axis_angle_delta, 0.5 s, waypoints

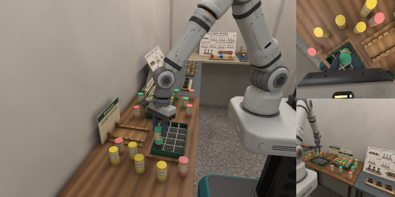R 508 219 122, 7 9 -99, 81 -59 0, 35. Base. Camera 441 801 569, 16 -88 -45, -99 -16 -4

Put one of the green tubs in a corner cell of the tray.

position: 0.0 0.0 -5.2; rotation: 0.52 -0.80 -0.29 0.1; gripper: 2.9
base: 0.0 0.0 0.0
